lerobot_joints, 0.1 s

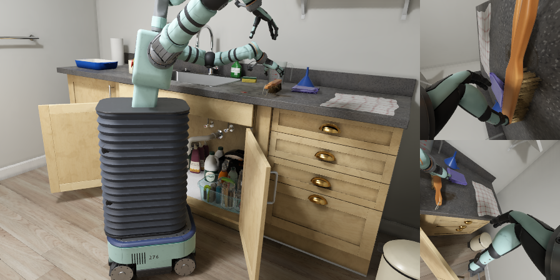R joints 139 84 -95 114 -110 93 -148, 467 -211 1092, 0 0 -100, 100 0 0, 81, tips 13 -10 103, 18 89 104, 3 90 105. L joints 76 34 -48 85 48 -93 30, 685 126 894, 46 57 -68, -79 61 -3, 70, tips 13 2 104, 18 -80 105, 4 -80 105. Torso joints 220. Camera -30 -1475 1099, 21 92 -33, 98 -21 4
{"right_j1.pos": 138.8, "right_j2.pos": 83.5, "right_j3.pos": -94.7, "right_j4.pos": 114.4, "right_j5.pos": -110.4, "right_j6.pos": 93.2, "right_j7.pos": -148.5, "right_grip.pos": 100, "right_thumb_x.pos": 12.6, "right_thumb_y.pos": -10.3, "right_thumb_z.pos": 103.3, "right_index_x.pos": 17.8, "right_index_y.pos": 89.0, "right_index_z.pos": 104.3, "right_middle_x.pos": 3.4, "right_middle_y.pos": 89.6, "right_middle_z.pos": 105.3, "left_j1.pos": 75.7, "left_j2.pos": 34.0, "left_j3.pos": -47.5, "left_j4.pos": 84.6, "left_j5.pos": 47.8, "left_j6.pos": -92.6, "left_j7.pos": 30.3, "left_grip.pos": 87, "left_thumb_x.pos": 12.7, "left_thumb_y.pos": 2.1, "left_thumb_z.pos": 104.2, "left_index_x.pos": 17.7, "left_index_y.pos": -80.3, "left_index_z.pos": 105.2, "left_middle_x.pos": 3.6, "left_middle_y.pos": -80.3, "left_middle_z.pos": 105.2, "t1.pos": 220.1}

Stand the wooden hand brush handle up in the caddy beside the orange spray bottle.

{"right_j1.pos": 139.0, "right_j2.pos": 84.5, "right_j3.pos": -94.8, "right_j4.pos": 114.2, "right_j5.pos": -110.4, "right_j6.pos": 93.7, "right_j7.pos": -150.0, "right_grip.pos": 100, "right_thumb_x.pos": 12.6, "right_thumb_y.pos": -10.3, "right_thumb_z.pos": 103.3, "right_index_x.pos": 17.8, "right_index_y.pos": 89.0, "right_index_z.pos": 104.3, "right_middle_x.pos": 3.4, "right_middle_y.pos": 89.6, "right_middle_z.pos": 105.3, "left_j1.pos": 77.3, "left_j2.pos": 31.3, "left_j3.pos": -49.7, "left_j4.pos": 80.8, "left_j5.pos": 44.9, "left_j6.pos": -92.3, "left_j7.pos": 29.3, "left_grip.pos": 86, "left_thumb_x.pos": 12.9, "left_thumb_y.pos": 2.1, "left_thumb_z.pos": 104.0, "left_index_x.pos": 17.7, "left_index_y.pos": -80.2, "left_index_z.pos": 105.0, "left_middle_x.pos": 3.5, "left_middle_y.pos": -80.5, "left_middle_z.pos": 105.2, "t1.pos": 220.1}
